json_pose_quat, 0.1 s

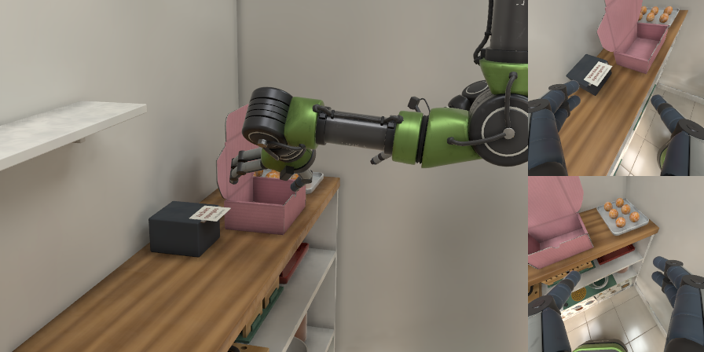R 483 -208 144, 81 0 -58, 0 -100 1, 101, tips 0 -60 145, 12 59 147, -12 59 147. L 498 227 180, 72 -37 -59, -60 -75 -27, 101, tips 0 59 146, 12 -58 146, -12 -58 146. Base. Camera -274 1164 534, 61 -74 -28, -77 -64 -1
{"right": {"position": [0.483, -0.208, 0.144], "rotation": [0.003, 0.890, 0.004, 0.456], "gripper": 0.101, "thumb": [0.000, -0.060, 0.145], "index": [0.012, 0.059, 0.147], "middle": [-0.012, 0.059, 0.147]}, "left": {"position": [0.498, 0.227, 0.180], "rotation": [0.029, 0.818, -0.353, 0.453], "gripper": 0.101, "thumb": [0.000, 0.059, 0.146], "index": [0.012, -0.058, 0.146], "middle": [-0.012, -0.058, 0.146]}, "base": [0.000, 0.000, 0.000]}

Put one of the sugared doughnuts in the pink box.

{"right": {"position": [0.485, -0.213, 0.142], "rotation": [0.001, 0.890, 0.003, 0.455], "gripper": 0.102, "index": [0.012, 0.058, 0.147], "middle": [-0.012, 0.058, 0.147]}, "left": {"position": [0.501, 0.222, 0.180], "rotation": [0.028, 0.816, -0.357, 0.454], "thumb": [0.000, 0.060, 0.145]}, "base": [0.022, -0.034, 0.057]}
